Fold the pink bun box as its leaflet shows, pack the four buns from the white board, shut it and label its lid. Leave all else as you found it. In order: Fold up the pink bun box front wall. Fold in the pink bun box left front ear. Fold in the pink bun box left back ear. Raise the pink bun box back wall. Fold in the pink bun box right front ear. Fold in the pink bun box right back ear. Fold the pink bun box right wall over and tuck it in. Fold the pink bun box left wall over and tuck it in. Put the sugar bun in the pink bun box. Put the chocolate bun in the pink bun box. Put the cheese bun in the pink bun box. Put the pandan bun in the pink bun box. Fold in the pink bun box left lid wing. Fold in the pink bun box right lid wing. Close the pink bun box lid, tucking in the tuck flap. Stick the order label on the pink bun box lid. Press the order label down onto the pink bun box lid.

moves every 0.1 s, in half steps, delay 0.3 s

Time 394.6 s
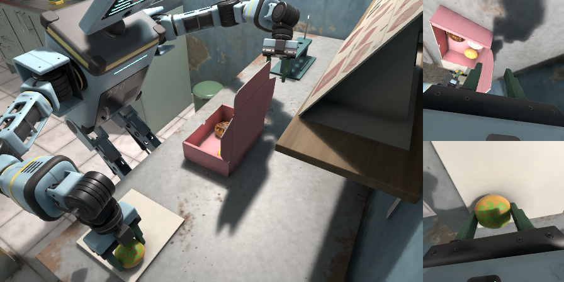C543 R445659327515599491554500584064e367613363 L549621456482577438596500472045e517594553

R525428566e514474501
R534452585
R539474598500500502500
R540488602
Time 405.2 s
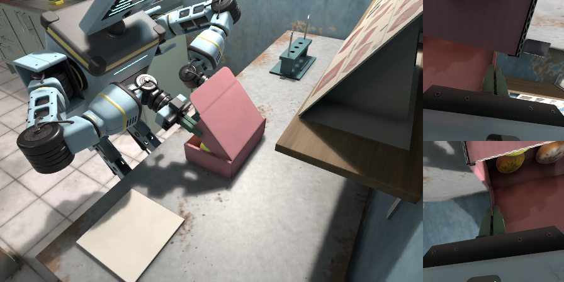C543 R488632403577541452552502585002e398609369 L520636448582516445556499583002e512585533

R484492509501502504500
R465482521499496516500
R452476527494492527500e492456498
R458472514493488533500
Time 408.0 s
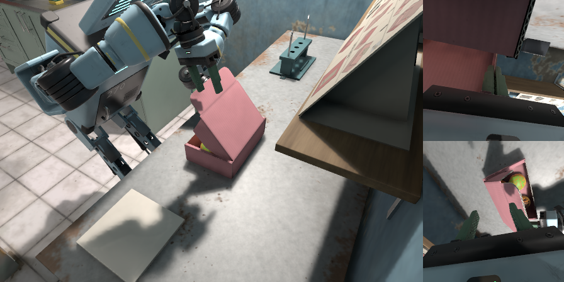C543 R499601412526595483428530562062e420577391 L520636448582516445556499583002e512585533

R485530523
R474536515497500493500
R475540513494500489500
R482548509490500488500
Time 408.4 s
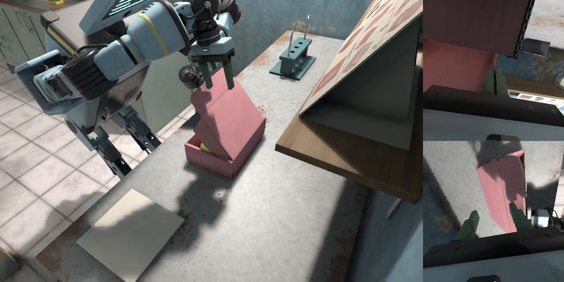C543 R502605420521597486419526552062e425578396 L520636448582516445556499583002e512585533

R491556504491500486500
R500556498491500484500e486520477
R508552491489500485500
R517542485490500488500
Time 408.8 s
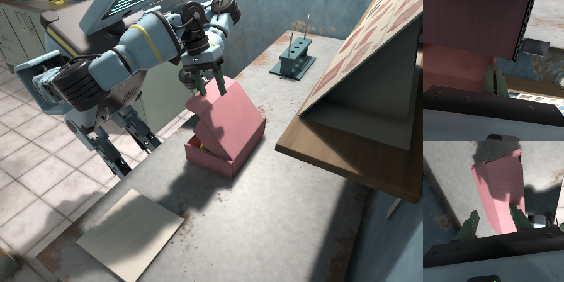C543 R498614423531593480422536550062e421582390 L520636448582516445556498583002e512585533

R526534481492500488478
R526530481492500488500
R519528486494500491500
R512518490
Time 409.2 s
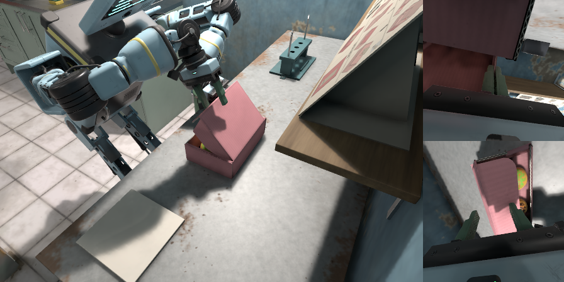C543 R501621421540588475426547548062e420585387 L520636448582517446556498583002e512585533

L496500499
hold
R503502496498502498476
hold
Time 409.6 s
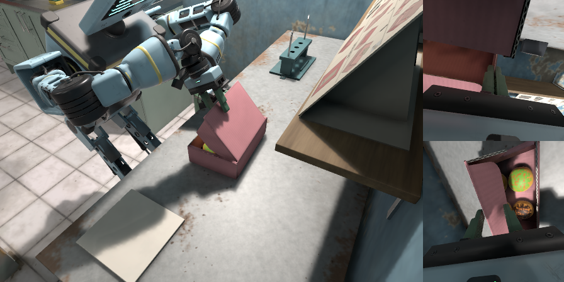C543 R503625419543586473427551546040e420588386 L521636448583518447554498584002e511585532

hold
hold
R500506500502500502500
hold
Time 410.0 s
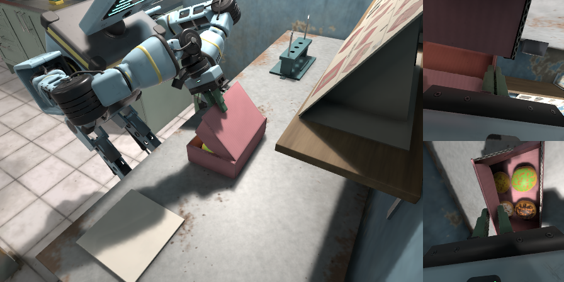C543 R504624419544585471428553546018e420587386 L520636448583517446555498584002e512585533

hold
L500498498498502502520
hold
R500506500 L500502500500500500500
hold
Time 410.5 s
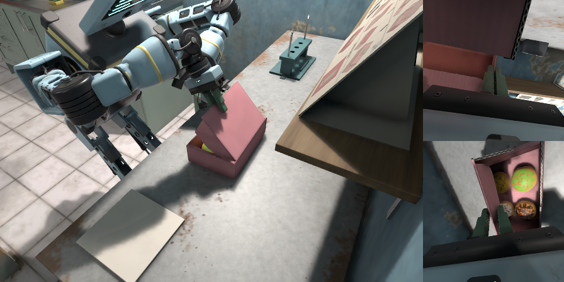C543 R504624419544585472428552546018e420587386 L520636448583517446555498584003e512585533

L497502504502500502500
L478498516507498516500
R500506500 L457494528515498528500e494470521
R495512503499502496500 L446490534520498533500e492462527
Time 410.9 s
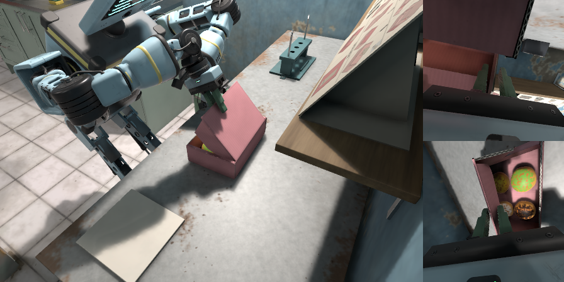C543 R504624419544585472428552546018e420587386 L520636448582517446555499583022e512585533

R486520507496502491512 L450488537522498533500e491462533
R479532514496500491500 L476488546525500528500e497476553
R474538517497500495520 L507488553529502520500e507498573
R474542517 L541488547528508504500
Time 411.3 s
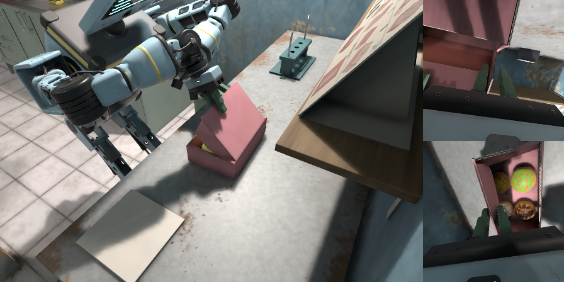C543 R503626419545584470429554545018e419588385 L511634454578539450554500584022e510578539

R474544515500500500505 L566490536526516491500e507514577
R477540514500500498500 L578492528526522485500e507524577
R481536510499502496500 L578496526526524483500e506534571
R488532508496500491500 L578498526526522481500e503528566
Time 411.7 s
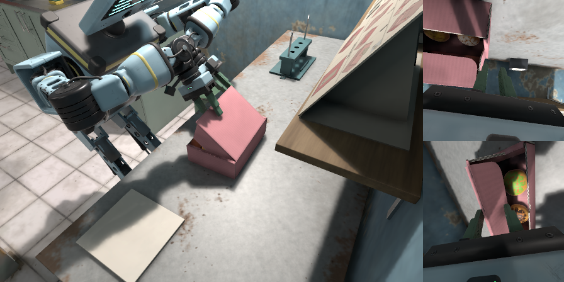C543 R497633423548582468431558544047e418591384 L515632464572554457558488581022e512579555

R493528505492500488500 L575498524524520483500e499522555
R495516503494500491500 L546498514517514489500e499516533
R498506502498500498500 L515500505e500508510
L500500500
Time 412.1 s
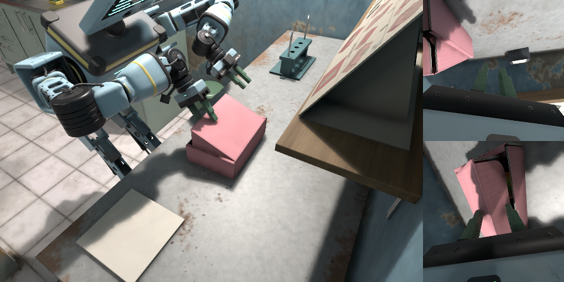C543 R494640425553578466434563542047e418594383 L532631470572554456567465566022e512585569

hold
hold
R498502500508500512500 L533500507509508494500
R496502501515500526509 L566500516521518486518
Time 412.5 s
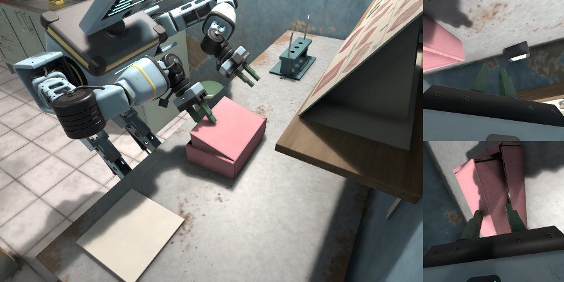C543 R493641425555576465436565541047e418594382 L536630471572554455568460561022e512586571

R493504505518502530500e505496505 L578502516524522483500
R490506508520500531515 L576502510524522481500e498510520
R486510509520500533500 L571500504523522478500e503526513
R484514509520500531504 L569504504523520476500e505526507
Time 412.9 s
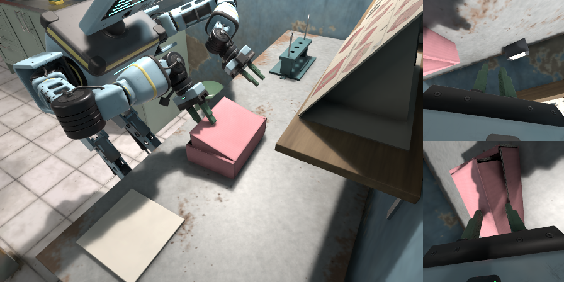C543 R493642426545584470429554545056e419594383 L545630473572553455570449551032e511586575

R486518509517500526500 L569504504522520474500
R491522506514500521500 L567506500520518471500
R493524505511500517500 L566506497518518471500
R495526503506500511500 L562508496518518471500
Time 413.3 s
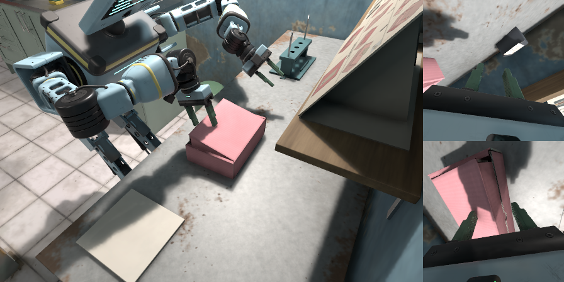C543 R490644428525595484420530552070e420596384 L561631475573549453566431529040e512591577

R498524502 L560508494517516469500
R500522500502500502500e500506500 L559508492515516468500
R500516500 L555510489515516468500e508516483
L552510486513514468500e508518481
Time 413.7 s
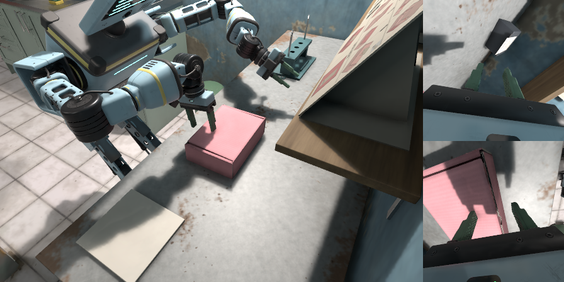C543 R489648428515598490417518553071e422599384 L575632474576540449551415510040e513594575

L544510485510512473500
L533508488506508479500
L518502491502504488500
L505502495501502496500
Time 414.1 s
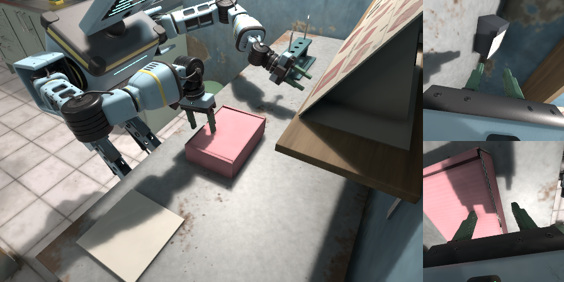C543 R489649428516598490417519553070e421599384 L586635471578527444530405496040e515598570

hold
hold
hold
hold
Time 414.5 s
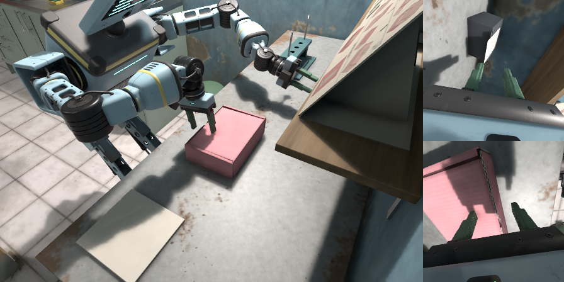C543 R489649428516598490418519553070e421599384 L589635470578523442523403493040e516600569

L504500501
hold
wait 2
R500486500 L517520489497500493500
R502460498 L533538478495500485494
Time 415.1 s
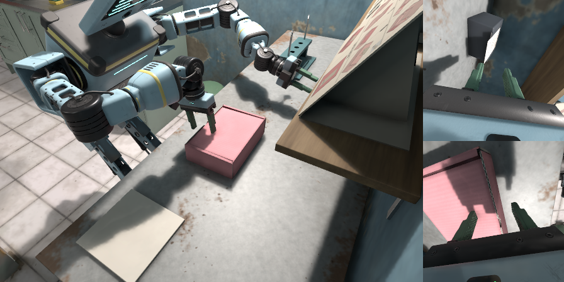C543 R489649428516598490418519553070e421599384 L590635470578523442523403493040e516600569

R519438490503500507500 L550548467494500478500
R531432480506500509494 L559540463493500474494
R545436472508500512500 L558526467495500483494
R554446468508500512494 L548510475e501524445
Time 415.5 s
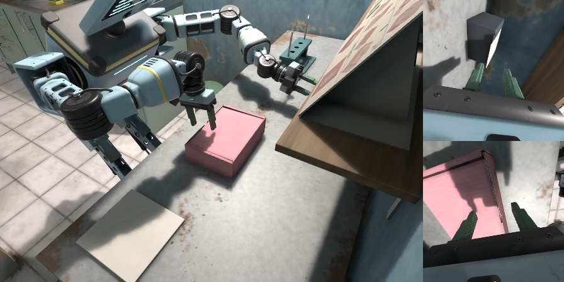C543 R490642428513599491417516553070e422595386 L596641466580513441514401496034e518610563

R560454467506500511500 L529498488500500500497
R564464466506500509494 L509500496500500500500
R557476471505500507500
R546488477503500505494
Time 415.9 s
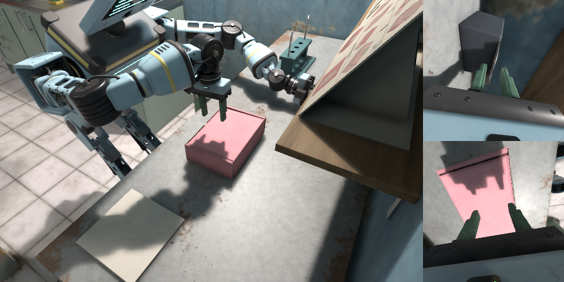C543 R501630421505600497416506554058e429591394 L606645460580507441507400498025e518618553

R528494485502500502500 L500498500
R509498494500500500494
hold
R500502500498502500494 L500500500500500500494
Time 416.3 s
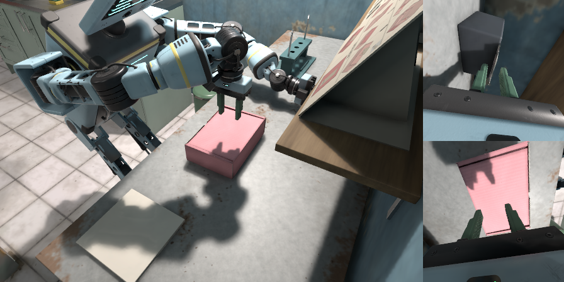C543 R511626416500600500416500554046e437590405 L606645460581506441506400498025e518618552

R500502500
R500500500500500500494 L500500500500500500494
L500500500500500500494
R500500500500500500494 L500500500500500500494
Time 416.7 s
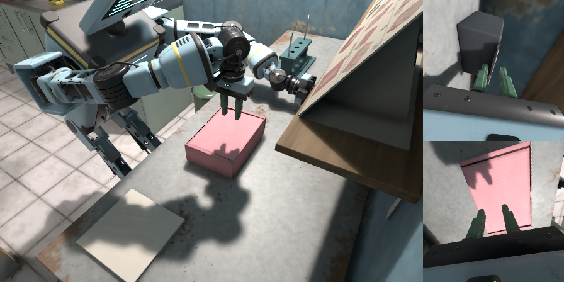C543 R511626416500600499416500554034e437590405 L606645460581506441506400498019e518618552

L500500500500500500496
R500502500500500500494 L500500500500500500497
L500500500500500500497
R500500500500500500494
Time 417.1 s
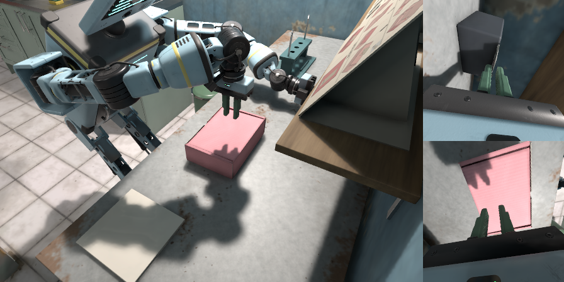C543 R511626416500600500416500554022e437590405 L606645460581506441506400498008e518618552

hold
R500500500500500500497
R500500500
R500500500500500500497
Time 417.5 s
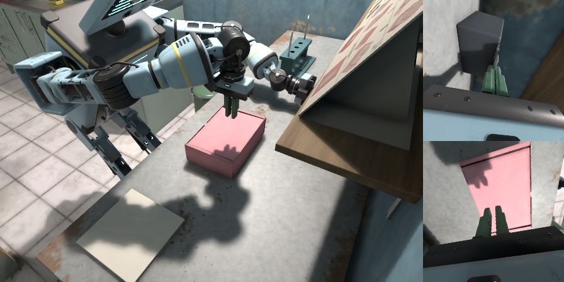C543 R511626416500600500416500554010e437590405 L606645460581506441506400498001e518618552

hold
hold
hold
hold
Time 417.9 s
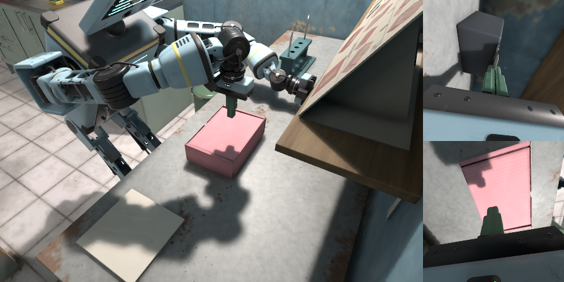C543 R511626416500600500416500554000e437590405 L606645460581506441506400498001e518618552

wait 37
L498500500
hold
hold
L471492510500502500500
L448478516500504500500
L441450500500504502500
L445430470500506502500
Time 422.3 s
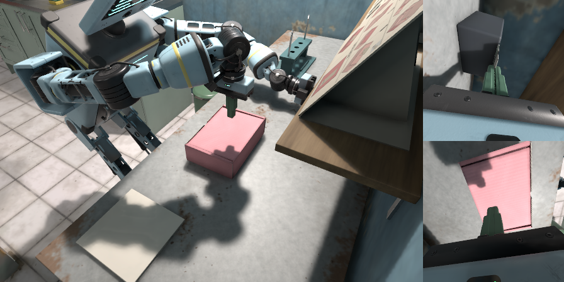C543 R511626416500600500416500554000e437590405 L606645460581506441506400498001e518617555

L432444453502508500500e500452498
L415470456502508500500e497460504
L402488478500508502500e496474520
L396492499500508502500
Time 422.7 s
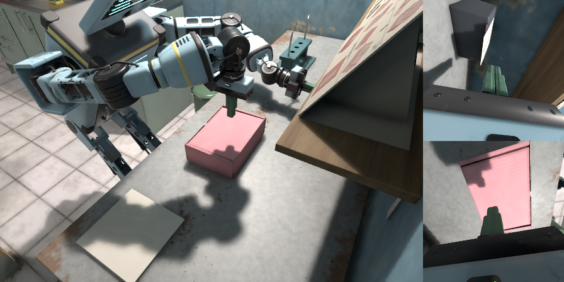C543 R511626416500600500416500554000e437590405 L593634458578507438507400498000e518608560

L393500513502506500500
L393496515500506500500
L394498517500506500500e494492529
L392498517500506500500
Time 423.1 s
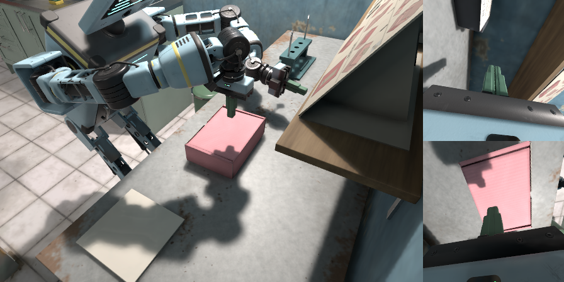C543 R511626416500600500416500554000e437590405 L571631454574508433508400497000e517604566

L394498511500506500500
L393502502500506502500e502500500
Re500496502 L397500487500508502500e503496474
L399500467500508500500e509498447
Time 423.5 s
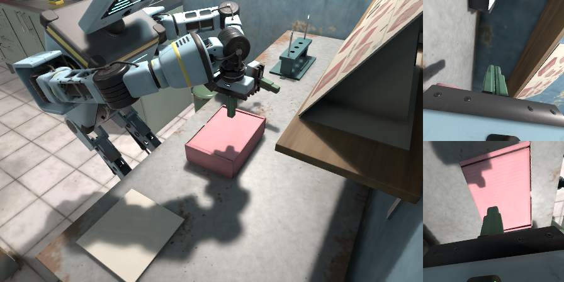C543 R511626416500600500416500554000e437590405 L548630458571508430507400496000e516604571

L407498446500508500500e510498420
L414506431502508500500e508502404
L420506424500506500500e502506392
L422504425500506500500e494506391
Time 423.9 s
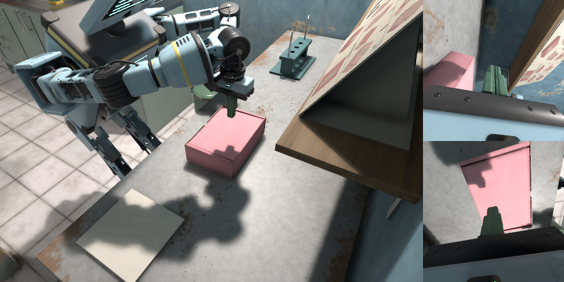C543 R511626416500600499416500554000e436589405 L525630454567509427508400496000e517603560

L422510425502508500500e489510398
L423508427500508500500e480514400
L435510438e477512412
L450512453500504502500e482510437
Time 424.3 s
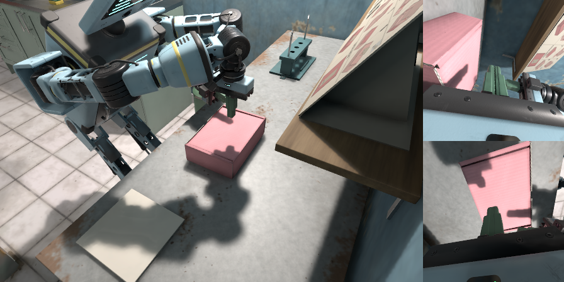C543 R511627416500600500416500554000e437589405 L507632438563509423508400495000e517604538

L473506474
L491500492500502500500
hold
hold
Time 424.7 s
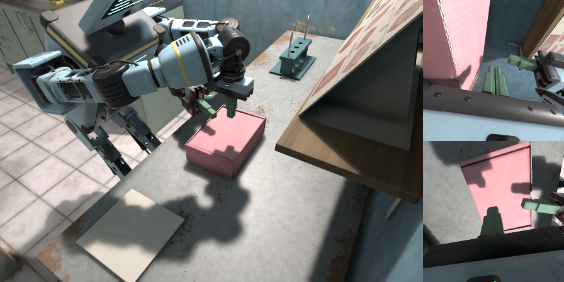C543 R511627416500600500416500554000e436589405 L495634426560510421509401494000e513607523

L520494521500498500500
L544488542502496502500
L565484560501494504500e520484582
L574486568501492504500e516480589
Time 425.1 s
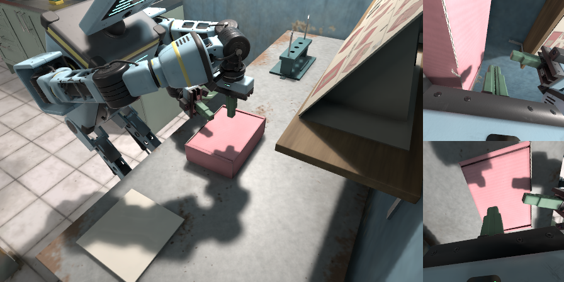C543 R511626416500600500416500554000e436589405 L495634426560510421509401494000e514606525

L579490572502492502500e514484601
L582494570501492504500e508490602
L586490567501492504500e500488598
L587496563501492504540e495496593
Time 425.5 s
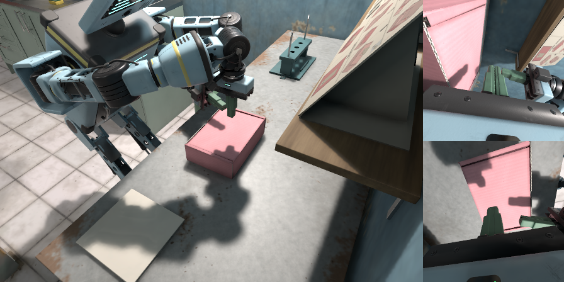C543 R511626416500600500416500554000e436589405 L509631439564512424511401494000e517603545

L590498559501490504500e491500582
L593500556501490504500e489500573
L596502548503492505500e487502563
L599504543504492503500e488502551
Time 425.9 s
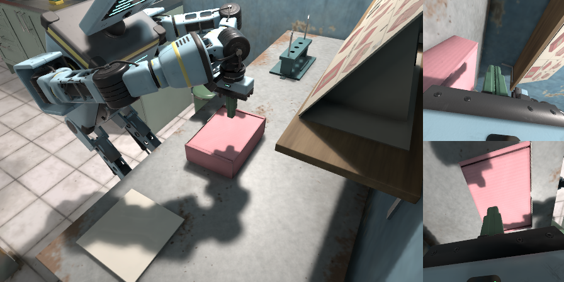C543 R511626416500600500416500554000e436589405 L528630453568515428514401494010e517602565

L601506537502492502500e491500535
L602508531501492504500
L603508527501490504500
L604512521501490504500
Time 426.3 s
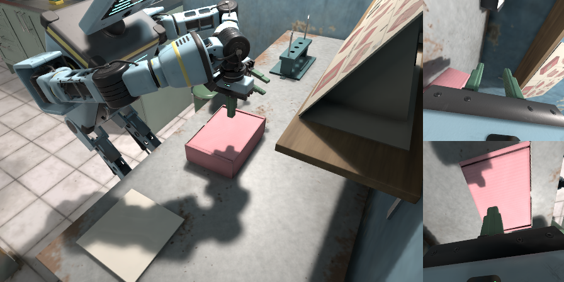C543 R511626416500600500416500554000e436589405 L549630463572518433517402493040e514602576

L605514516502492502500
L602514511502492502500e507498477
L588512508502494502500
L567508504500496502500
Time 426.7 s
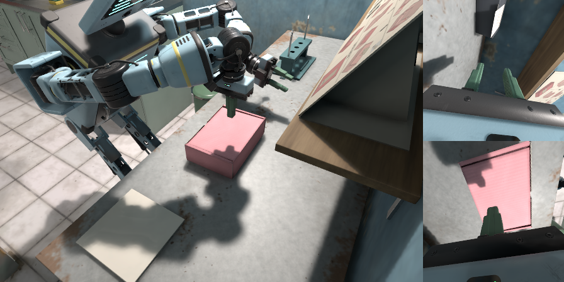C543 R511626416500600500416500554000e436589405 L572632469576521438521402493040e514603576

L536506501500496502500
hold
hold
hold
